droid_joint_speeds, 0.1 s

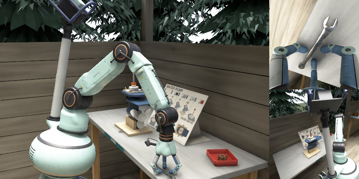R joints 62 38 101 16 37 -75, 208 -456 723, -1 0 -100, 100 1 -1, 39, tips 0 -28 132, 24 13 132, -24 13 133. Torso joints 140. Base. Camera -430 -1376 1313, 46 87 -20, 88 -47 0

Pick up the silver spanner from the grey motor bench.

[0.01, 0.01, 0.01, 0.05, -0.03, -0.06, 0.73, 0.000, 0.000, 0.000, 0.000, 0.000, 0.000, 0.000, 0.000, 0.000, 0.000, 0.000, 0.000, 0.00]
